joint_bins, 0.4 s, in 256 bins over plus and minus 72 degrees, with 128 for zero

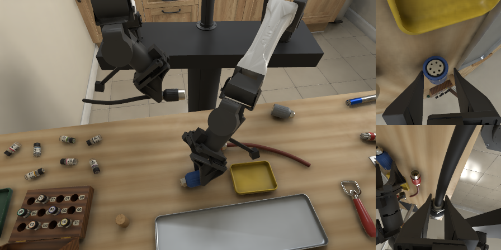R joints 10 14 107 44 56 -84, 428 -172 914, 12 60 -79, -97 -9 -21, 23. L joints 31 67 51 17 75 -46, 621 -53 811, 46 -58 -68, 89 25 39, 52. Camera 833 -89 1344, -58 0 -82, 1 100 -1

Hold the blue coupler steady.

128 128 128 128 128 128 44 128 132 121 131 128 128 100
